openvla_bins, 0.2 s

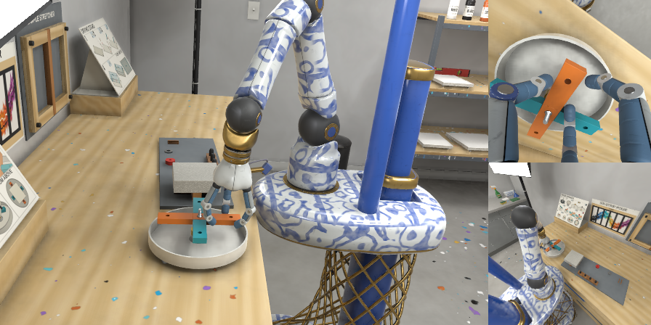R -43 125 1100, -17 89 42, 4 43 -90, 50, tips 0 -34 146, 27 16 146, -29 17 146. Base. Camera 1475, 8 -92 -38

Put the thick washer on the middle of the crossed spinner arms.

128 124 126 128 128 128 88 128 129 128 127 128 128 129 127 128 128 128 128
